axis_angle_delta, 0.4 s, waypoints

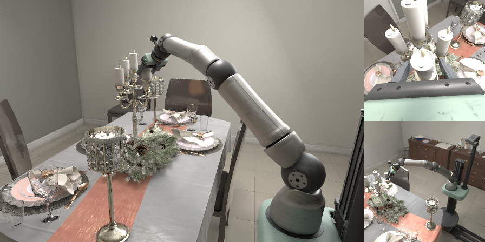R 709 -461 506, 64 -44 -63, -57 -82 0, 70. Base. Camera 209 733 680, 24 -92 -31, -97 -26 2

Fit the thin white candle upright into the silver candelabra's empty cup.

position: -0.7 0.5 0.4; rotation: -0.85 -0.53 -0.01 0.2; gripper: 7.1
base: 0.0 0.0 0.0
